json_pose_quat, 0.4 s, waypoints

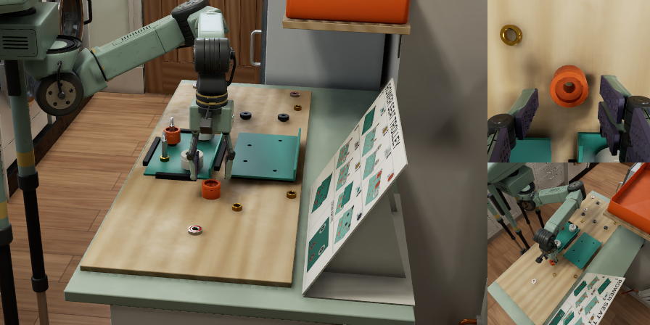R 592 -256 74, 0 0 -100, -99 12 0, 56. Base. Camera 617 -1782 796, 2 91 -42, 100 -2 2
{"arm": {"position": [0.592, -0.256, 0.074], "rotation": [0.001, -0.662, 0.750, -0.001], "gripper": 0.056}, "base": [0.000, 0.000, 0.000]}

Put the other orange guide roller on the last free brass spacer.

{"arm": {"position": [0.592, -0.256, 0.046], "rotation": [0.003, -0.662, 0.750, 0.000], "gripper": 0.029}}
